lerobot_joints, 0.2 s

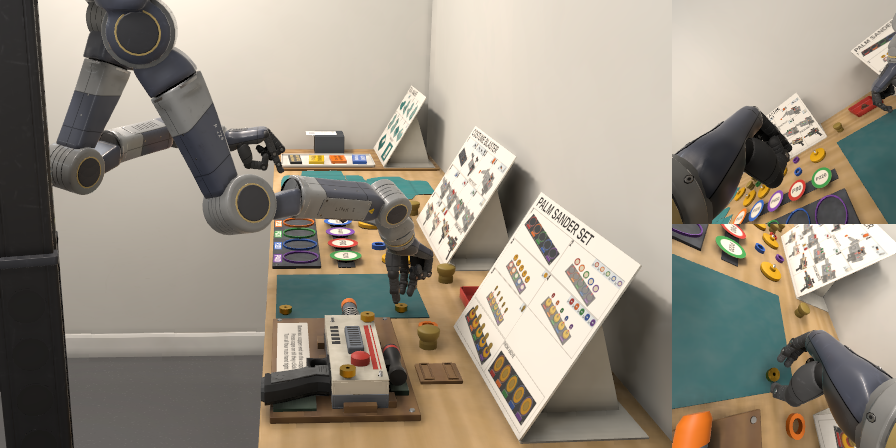R joints 10 31 -33 52 39 -48 -39, 572 -66 33, 0 0 -100, 71 70 0, 33, tips 15 22 124, 23 71 126, 7 70 125, -10 40 66, -21 39 59. L joints 26 -20 16 112 79 -58 -79, 410 275 219, 62 -16 -76, -74 20 -65, 0, tips 21 -44 80, 17 -48 125, 6 -44 74, -10 -40 66, -22 -39 59. Torso joints 797. Base. Camera -35 -1524 614, 30 92 -27, 95 -30 1
{"right_j1.pos": 10.0, "right_j2.pos": 30.7, "right_j3.pos": -33.4, "right_j4.pos": 52.2, "right_j5.pos": 39.3, "right_j6.pos": -47.6, "right_j7.pos": -39.0, "right_grip.pos": 35, "right_thumb_x.pos": 14.6, "right_thumb_y.pos": 22.3, "right_thumb_z.pos": 124.5, "right_index_x.pos": 23.3, "right_index_y.pos": 71.1, "right_index_z.pos": 125.7, "right_middle_x.pos": 6.5, "right_middle_y.pos": 70.5, "right_middle_z.pos": 125.5, "right_ring_x.pos": -9.7, "right_ring_y.pos": 40.2, "right_ring_z.pos": 65.7, "right_little_x.pos": -21.5, "right_little_y.pos": 39.5, "right_little_z.pos": 59.1, "left_j1.pos": 26.1, "left_j2.pos": -20.3, "left_j3.pos": 16.2, "left_j4.pos": 112.4, "left_j5.pos": 78.6, "left_j6.pos": -57.7, "left_j7.pos": -78.6, "left_grip.pos": 0, "left_thumb_x.pos": 21.3, "left_thumb_y.pos": -44.2, "left_thumb_z.pos": 80.2, "left_index_x.pos": 17.1, "left_index_y.pos": -48.3, "left_index_z.pos": 124.7, "left_middle_x.pos": 6.0, "left_middle_y.pos": -43.7, "left_middle_z.pos": 74.3, "left_ring_x.pos": -9.8, "left_ring_y.pos": -40.1, "left_ring_z.pos": 65.9, "left_little_x.pos": -22.4, "left_little_y.pos": -38.6, "left_little_z.pos": 59.5, "t1.pos": 796.6, "forward.pos": 0.0, "left.pos": 0.0, "turn_left.pos": 0.0}

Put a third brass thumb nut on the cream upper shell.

{"right_j1.pos": 9.2, "right_j2.pos": 31.3, "right_j3.pos": -33.3, "right_j4.pos": 49.5, "right_j5.pos": 40.8, "right_j6.pos": -46.0, "right_j7.pos": -40.9, "right_grip.pos": 35, "right_thumb_x.pos": 14.8, "right_thumb_y.pos": 22.4, "right_thumb_z.pos": 124.5, "right_index_x.pos": 23.3, "right_index_y.pos": 71.1, "right_index_z.pos": 125.7, "right_middle_x.pos": 6.5, "right_middle_y.pos": 70.1, "right_middle_z.pos": 125.4, "right_ring_x.pos": -9.7, "right_ring_y.pos": 40.3, "right_ring_z.pos": 65.8, "right_little_x.pos": -20.7, "right_little_y.pos": 39.5, "right_little_z.pos": 59.3, "left_j1.pos": 26.1, "left_j2.pos": -20.3, "left_j3.pos": 16.2, "left_j4.pos": 112.4, "left_j5.pos": 78.6, "left_j6.pos": -57.7, "left_j7.pos": -78.6, "left_grip.pos": 0, "left_thumb_x.pos": 20.9, "left_thumb_y.pos": -44.3, "left_thumb_z.pos": 80.8, "left_index_x.pos": 16.7, "left_index_y.pos": -48.5, "left_index_z.pos": 124.3, "left_middle_x.pos": 6.2, "left_middle_y.pos": -43.7, "left_middle_z.pos": 74.5, "left_ring_x.pos": -9.8, "left_ring_y.pos": -40.1, "left_ring_z.pos": 65.8, "left_little_x.pos": -22.4, "left_little_y.pos": -38.7, "left_little_z.pos": 59.7, "t1.pos": 796.6, "forward.pos": 0.2, "left.pos": 0.1, "turn_left.pos": 0.0}
